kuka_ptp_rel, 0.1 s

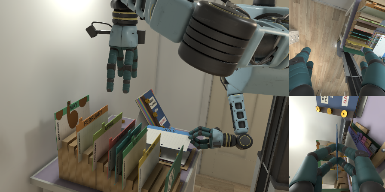R joints -12 39 -91 73 87 101 139, 183 -252 85, 100 -6 -3, -4 -11 -99, 0, tips 19 -6 130, 19 5 130, -19 6 130, -19 -6 130. L joints 98 58 -80 115 -79 103 -32, 415 218 461, 0 0 -100, 0 -100 0, 112, tips 19 66 131, 19 -66 131, -19 -66 131, -19 66 131. Torso joints 870. Base. Camera 301 895 663, 8 -94 -33, -99 -11 6

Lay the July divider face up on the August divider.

R: PTP_REL {A1 0.08, A2 -0.72, A3 0.13, A4 -0.78, A5 0.02, A6 -0.19, A7 0.07}
R: GRIP(0.2)
